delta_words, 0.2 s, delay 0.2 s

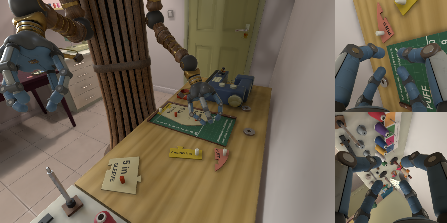R -318 182 350, 24 67 -70, -1 -72 -69, 60, tips 0 -40 179, 39 0 179, 0 39 179, -39 0 179. L 172 457 619, 30 74 -60, -93 37 0, 42, tips 0 31 179, 31 0 179, 0 -31 178, -31 0 179. Base. Camera 557, -3 55 84, 100 5 0

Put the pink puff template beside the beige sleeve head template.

R right 0 tipaway 0 open 1t500500500i500500500m500500500r500500500 L right 13 down 1 near 35 tipnear 3 ccw 12 tipleft 12 close 1t500500500i500500500m500500500r500500500 B500500500
